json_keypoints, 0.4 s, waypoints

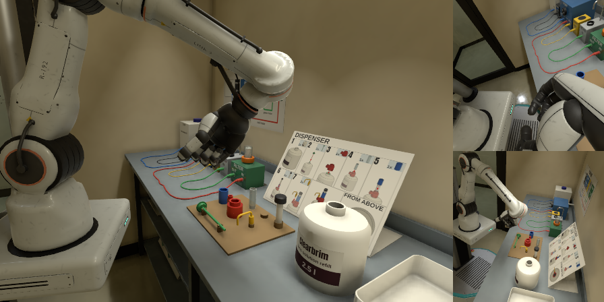R 342 31 1009, -73 -23 -64, 3 93 -37, 12, tips 24 43 155, 25 91 156, 9 62 106, -14 57 93, -30 55 84. Base. Camera 353 -560 1182, 17 96 -24, 99 -17 2
{"arm": {"points": [429.2, 59.2, 1085.7, 341.1, 16.5, 1014.6, 342.1, 45.8, 1002.8], "thumb": [24.4, 43.1, 154.9], "index": [24.8, 90.6, 156.4], "middle": [8.8, 61.5, 105.6], "ring": [-13.8, 57.2, 93.4], "little": [-29.9, 55.3, 84.4]}, "base": [0.0, 0.0, 0.000]}

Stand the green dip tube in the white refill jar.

{"arm": {"points": [408.0, 144.2, 1051.1, 354.9, 66.5, 975.0, 342.4, 92.9, 963.3], "thumb": [24.3, 42.5, 154.9], "index": [24.7, 90.3, 155.9], "middle": [8.8, 61.5, 105.7], "ring": [-13.8, 57.3, 93.2], "little": [-30.4, 55.2, 84.1]}, "base": [-0.1, 0.0, 0.000]}
